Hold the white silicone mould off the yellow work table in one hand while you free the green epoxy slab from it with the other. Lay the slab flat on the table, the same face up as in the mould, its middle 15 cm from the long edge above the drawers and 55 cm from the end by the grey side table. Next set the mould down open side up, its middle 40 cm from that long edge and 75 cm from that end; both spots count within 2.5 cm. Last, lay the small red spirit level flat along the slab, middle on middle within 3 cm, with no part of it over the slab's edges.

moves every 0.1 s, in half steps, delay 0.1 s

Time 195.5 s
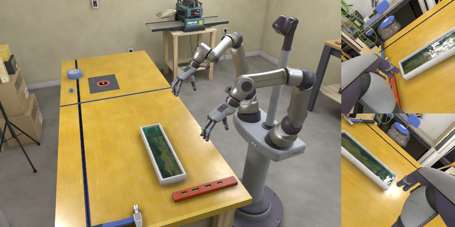C533 R520688591500600500409500459106t516488636i528615637m506616638r482616634 L550690493501600500591499541105t517512636i528385637m506384638r482384634

hold
Rt500498500i500503499m500501500
Rt500491496i501512494m500507496r500503498
Rt498482491i502521487m500512492r499512493
Rt500477485i503524482m500520486r498521485
Rt500480484i502518483m500519484r498522483
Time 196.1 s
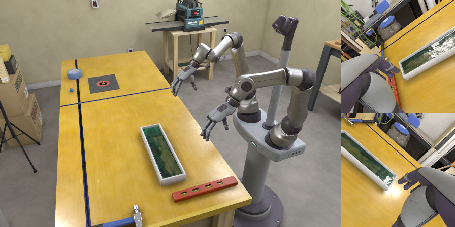C533 R520688591500600500409500459106t516479632i530626632m505622634r482620632 L550690493501600500591499541105t517512636i528385637m505384638r482384634

Rt503488489i501510489r498518484
Rt500495493m500510490
Rt500498497
hold
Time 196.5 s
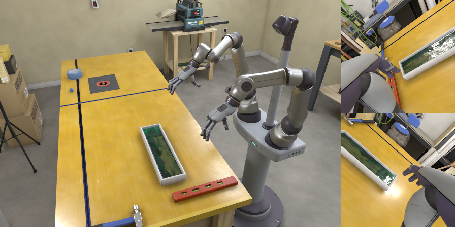C533 R520688591500600500409500459106t517460617i532644615m505642618r479644612 L550690493501600500591499541105t517512636i528385637m506384638r482384634

R493506483
R480518455498502502500
R469528434
R464532425498502502500
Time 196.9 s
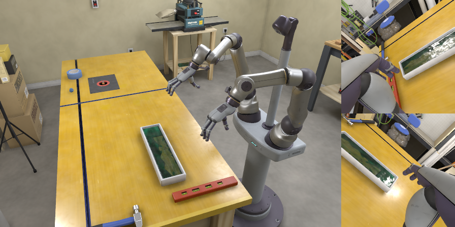C533 R518690587500600500408500460106t516459616i532644615m506645615r479645611 L550690493501600500591499541105t517512636i528385637m505384638r482384634

R463532421496502504500
R463534417
R461536415496502504500
R461538417494502504500
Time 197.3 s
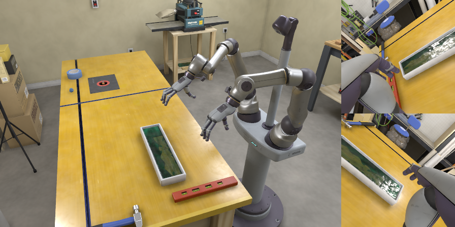C533 R510697570498600499408498461106t516459616i532644615m506645615r479645611 L550690493501600500591499541105t517512636i528385637m505384638r482384634

R461540417494502504500
R459540417496502504500
R461540417496504504500
R463540421494504504500
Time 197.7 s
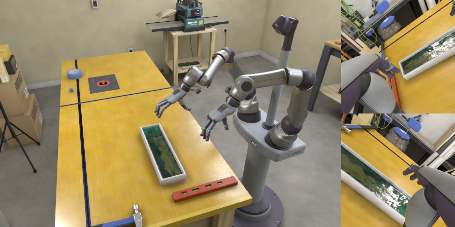C533 R501705551495600496407494463106t516459616i532644615m505645615r479645611 L550690493501600500591499541105t517512636i528385637m505384638r482384634

R461544419495504506500
R461544421495504506500
R464546425495502506500
R466546431495502506500
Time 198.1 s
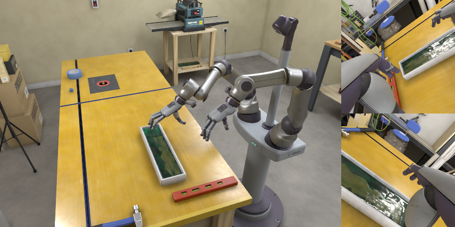C533 R493715534492599493407490466106t516459616i532644615m506645615r479645611 L550690493501600500591499541105t517512636i528385637m505384638r482384634

R471546438495504506500
R475544444495504506500
R483530463495504506500
R493514483
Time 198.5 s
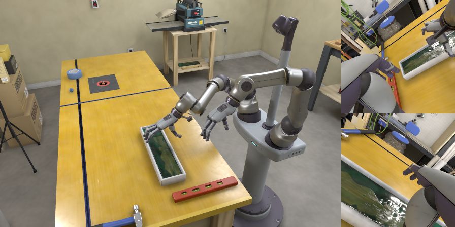C533 R487724520488599489406485469106t516459616i532644615m506645615r479645611 L550690493501600500591499541105t517512636i528385637m505384638r482384634

R498500498
hold
hold
R496500506500500498500
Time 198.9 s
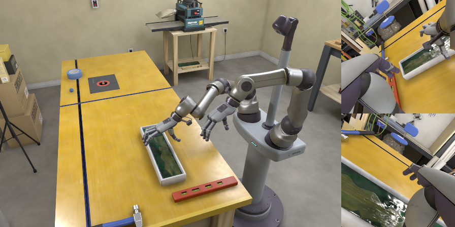C533 R486726518486598488406483470106t516459616i532644615m506645615r479645611 L550690493501600500591499541105t517512636i528385637m506384638r482384634

R491500519502500496500
R491518519
R497550508
R500566502
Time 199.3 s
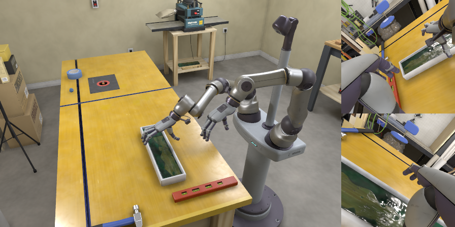C533 R484728521488599489406485470106t516459616i532644615m505645615r479645611 L550690493501600500591499541105t517512636i528385637m505384638r482384634

R500560500
R500542500
R500528500
R510514503
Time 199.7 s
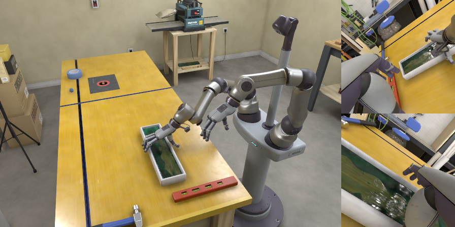C533 R484740521488599489406485470106t516459616i532644615m505645615r479645611 L550690493501600500591499541105t517512636i528385637m505384638r482384634

R525506510
R537500513
R541500513500500498500m500500501
R535494507m500498502
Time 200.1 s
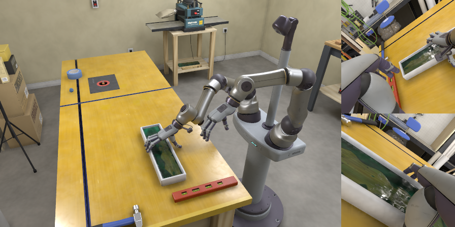C533 R488741523487599489406485470106t516459616i532648612m506648613r479648609 L550690493501600500591499541105t517512636i528385637m506384638r482384634

R518480501t500507505i499491506m500494503r500496503
R498464500500500498500t500514510i499487509m500491504r500495504
R482450503500500494500t501523514i499482510m500488505r500494504
R470458504499500490500t500518510i499486508m500490505r500497502
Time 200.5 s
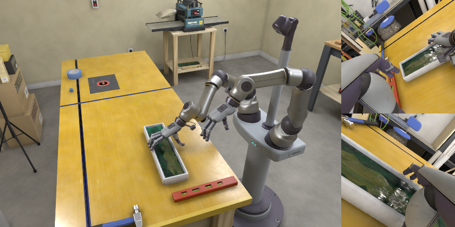C533 R492738524490599489406487470106t516465620i532642616m506645615r479645611 L550690493501600500591499541105t517512636i528385637m505384638r482384634

R468476505499500488500t500515507i500489506m500492505r500497502
R478490502501500490500t500488494i501508498m500504501r500499502
Rt500487495i501506500m500501504r501494507
Rt500489496i500499505m500495508r501490510
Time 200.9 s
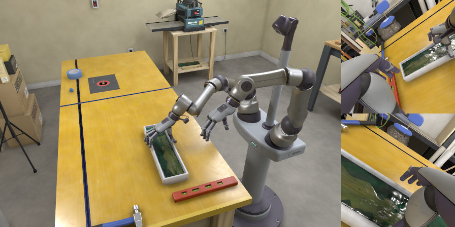C533 R487731525498599488405495470106t517482630i530629624m506635621r480641614 L550690493501600500591499541105t517512636i528385637m506384638r482384634

Rt500499500i499492507m500490509r501489510
Rt500502501i499495504m500495504r501495504
Rt500502501i500497502m500497502r500496503
Ri500499501
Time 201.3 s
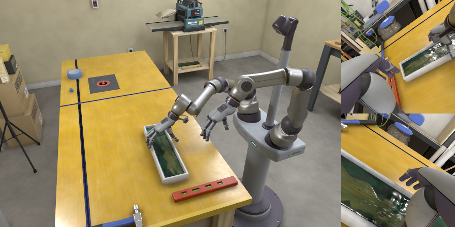C533 R486731525498599489405495470106t517472626i530629628m505630629r481631624 L550690493501600500591499541105t517512636i528385637m505384638r482384634

hold
hold
R498516500500502500500t500502501i500497501m500498501
R496530500500504500500t500513505i499490504m500493502r500498501
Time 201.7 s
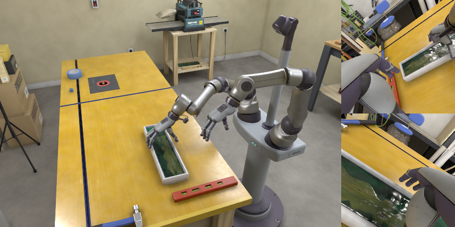C533 R486731525498599489405495470106t517474627i530628629m506629630r481629626 L550690493501600500591499541105t517512636i528385637m506384638r482384634

R496534500t500503502i500499501m500498501
R498524500t500505502i500498501m500499500r501494504
R500518500t500513504i500492503m500497501
R500510500t501526507i499484505m500492502
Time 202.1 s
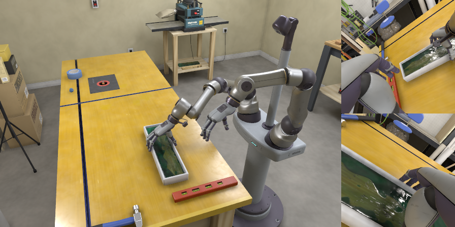C533 R486737525498599489404495471106t517479630i530625631m505625631r481626627 L550690493501600500591499541105t517512636i528385637m506384638r482384634

R500510500t501518505i499487504m500495501r500496501
R500512500t501518505i499486505m500496502r500495502
R500514500t501519504i499485505m500496501r500495502
Rt501520504i499485505r500496501
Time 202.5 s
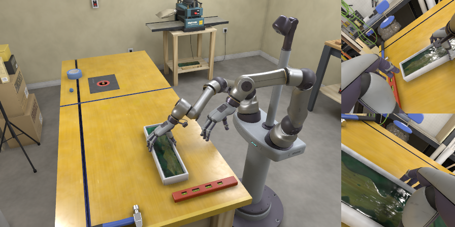C533 R486737525498599488404494471106t516484632i529623631m506621632r482624629 L550690493501600500591499541105t517512636i528385637m506384638r482384634

R502516500t501521504i499484505m500496501r500495502
hold
Rt501523504i499482505m500495501r500495501
hold
Rt501525505i499481506m500494501r500494502
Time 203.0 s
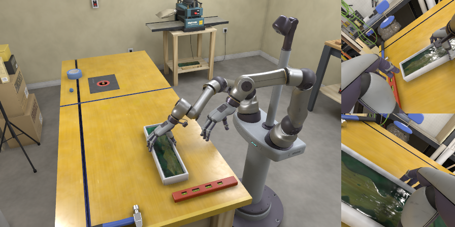C533 R486737525498599488405494471106t517485632i529624631m505621633r482623629 L550690493501600500591499541105t517512636i528385637m505384638r482384634

Ri499480506r500496501
R502510498500500500500t501527505i499479506r500496501 L500498500
R502486500500494504500 L504488504494504500500
R504456500501484510500t501529504i499478505m500493501r500496501 L511474509486506501500
R506432500501476516500t499529504i499477506r500497501 L515466513482508499500
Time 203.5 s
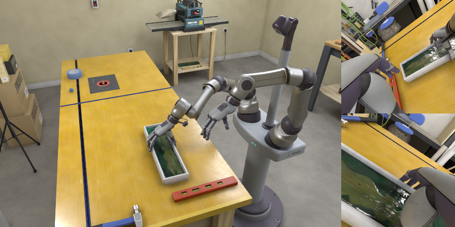C533 R486737525497599488405494468106t519485633i529624632m506620633r482622629 L551688494500600497592501540105t517512636i528385637m505384638r482384634

R508416501500472520500t498532504i499479506m500493501 L515464517480510500500
R514422505502470520500t500533504i499479506m500492501 L516464521478512502500
R521418506503468518500t501534503i499478505r500497501 L516462527478514502500
R523422506503466518500t501535503i499477505m500491501 L519460531478514500500
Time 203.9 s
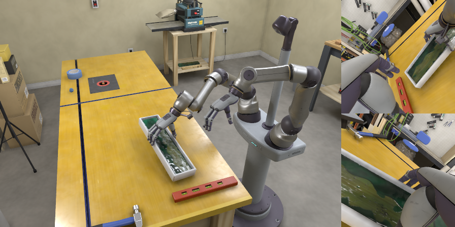C533 R488724526487599489416483449106t518486634i529623632m506621633r482622629 L554680497499598481595507532105t517512636i528385637m505384638r482384634

R523434510501468518500t501536503i499477505 L517464533476514500500
R527446512503468518500 L517464535476514502500
R529444510504470520500 L515466537478514502500
R531448512502470520500 L515466537476514502500
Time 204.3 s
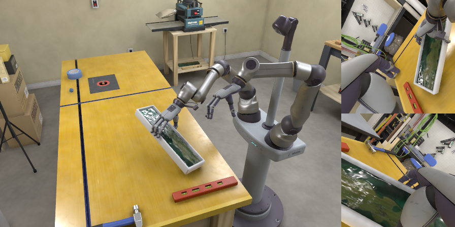C533 R492712527476596489434475429106t518487634i529623632m505621633r482623629 L557672503495593465597512520105t517512636i528385637m506384638r482384634

R533450511501470518500 L515468539476516502500
R535450513501470518500 L515470541478516504500
R537448511502470520500 L515472541478514504500
R539450515502472522500 L514474543476514504500
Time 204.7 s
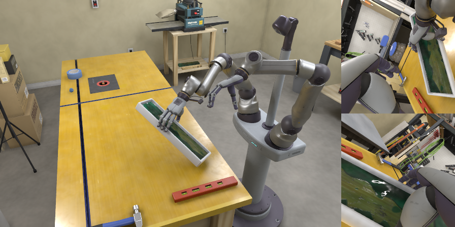C533 R498704529464592486456470416106t518487634i529623632m505621633r482623629 L560664511489586450598517506105t517512636i528385637m505384638r482384634

R539452513500472522500 L514476543476516504500
R541452515500472522500 L514476543478516504500
R541454515500474522500 L511478541478514504500
R543454515500474522500 L512478545476514504500
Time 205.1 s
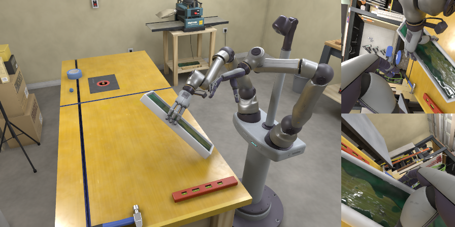C533 R505695532452585479480466408106t519487634i529623632m505621633r482622629 L562659520480575437598520492105t517512636i528385637m505384638r482384634

R543456515500474524500 L510480545476514504500
R543458515498474524500 L510482543478514506500
R543460515498474524500 L510484543478512506500
R543460517496476524500 L510484545476512506500
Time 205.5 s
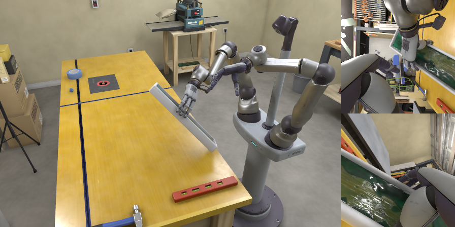C533 R513687534442575469506465406106t521487634i529624632m506621633r482622629 L564654529470562428595521478105t517512636i528385637m505384638r482384634

R543462517496476526500 L508486546476512506500
R541462515496478526500 L508486546476512506500
R539466515496478526500 L506488546476512506500
R539466515494478529500 L506490546476512506500
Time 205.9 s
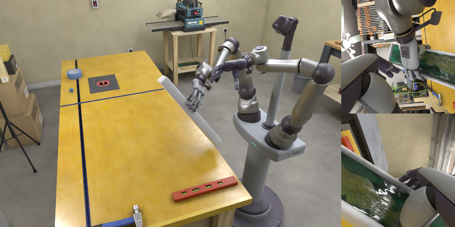C533 R521679537434562457529468410106t523487634i529624631m505621633r482622629 L565650539461547421592520466105t517512636i528385637m505384638r482384634

R537470515494480529500 L506492544477512508500
R535472513494480529500 L506492544475512508500
R533474513494480529500 L504492544475510508500
R531478514494480529500 L499496542477508508500
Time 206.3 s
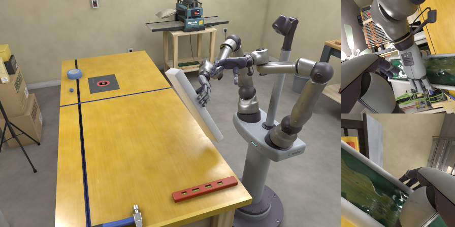C533 R528674539430545445549474417106t525487634i529624631m506621633r482621630 L565647548451529418587517454105t517512636i528385637m506384638r482384634

R531480514492480531500 L499498542476508506500
R529486512492482531500 L499500542474510506500
R525488512492484531500 L497502540475508508500
R521494508492484531500 L495506539475508508500
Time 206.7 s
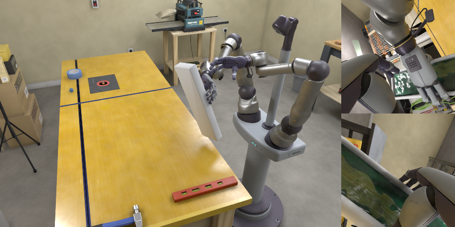C533 R534671541430526433565485426106t527487634i530625631m505621633r482621630 L565646558445511417583512446105t517512636i528385637m506384638r482384634

R517498509491484533500 L493506535475508508500
R512500505489484533500 L492508531477506508500
R506504505488486531500 L490512527478506506500
R506506502488488529500t489534502i498474507 L490512521480504504500
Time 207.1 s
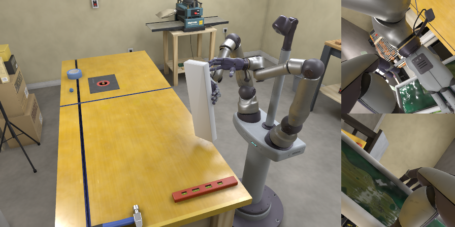C533 R537671543435505424576498435106t528488634i530626631m505622633r482621630 L563647565440493420580507440105t517512636i528385637m505384638r482384634

R504504502488490529500 L489512517482504503500
R502502502488492525500t492534502i498475507 L491512513484504503500
R502502502488494521500 L493512509488502503500
R502500500491496513500 L496508504
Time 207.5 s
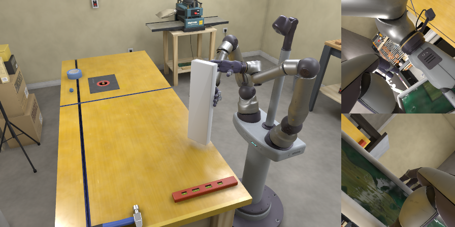C533 R538673543441488420580509440106t530489634i530626630m505622633r482621630 L561649569438481424578501437105t517512636i528385637m506384638r482384634

Rt489533502i498473507 L498502504498500500500
hold
hold
hold
